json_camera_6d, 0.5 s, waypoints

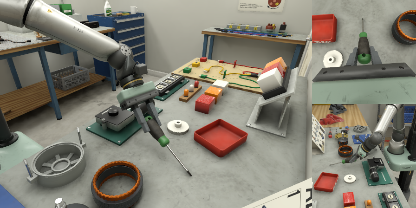R -12 62 598, 42 91 -7, -77 31 -55, 32. Base. Camera 415, 0 -88 -48
{"arm": {"position": [-0.012, 0.062, 0.598], "rotation": [0.478, -0.289, -0.829, -0.772, 0.312, -0.554], "gripper": 0.032}, "base": [0.000, 0.000, 0.000]}

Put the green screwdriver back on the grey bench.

{"arm": {"position": [-0.022, 0.102, 0.633], "rotation": [0.481, -0.283, -0.830, -0.772, 0.311, -0.554], "gripper": 0.028}, "base": [0.000, 0.000, 0.000]}
